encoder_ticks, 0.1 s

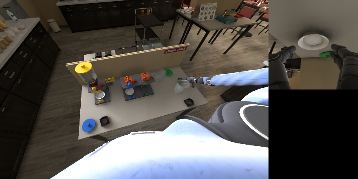R joints 70 79 -127 81 9 -1 13, 674 -825 47, 68 0 -73, 9 99 8, 113, tips 0 -68 176, 15 68 178, -15 68 178. Torso joints 866. Base. Head -15 56. Camera 123 -29 929, 54 -14 -83, -26 -97 -1
2846,2952,608,2972,2150,2037,2196,113,0,-68,176,15,68,178,-15,68,178,866,0,0,2048,1878,2685

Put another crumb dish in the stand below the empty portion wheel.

2788,2945,661,2960,2156,2038,2192,101,0,-63,176,15,61,178,-15,60,178,865,0,0,2048,1878,2685
